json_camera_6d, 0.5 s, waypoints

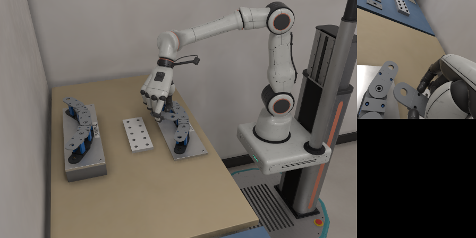R -58 -7 1333, 0 85 53, -35 50 -79, 23, tips 24 36 154, 24 97 156, 9 64 89, -15 61 79, -32 60 72. Base. Camera 828, 0 -83 -55
{"arm": {"position": [-0.058, -0.007, 1.333], "rotation": [0.936, 0.187, -0.297, -0.351, 0.500, -0.791], "gripper": 0.023, "thumb": [0.024, 0.036, 0.154], "index": [0.024, 0.097, 0.156], "middle": [0.009, 0.064, 0.089], "ring": [-0.015, 0.061, 0.079], "little": [-0.032, 0.060, 0.072]}, "base": [0.000, 0.000, 0.000]}

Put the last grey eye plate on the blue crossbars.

{"arm": {"position": [-0.067, -0.099, 1.462], "rotation": [0.786, 0.334, -0.521, -0.619, 0.436, -0.653], "gripper": 0.007, "thumb": [0.024, 0.041, 0.153], "index": [0.025, 0.092, 0.154], "middle": [0.009, 0.064, 0.089], "ring": [-0.015, 0.061, 0.079], "little": [-0.031, 0.060, 0.072]}, "base": [0.000, 0.000, 0.000]}
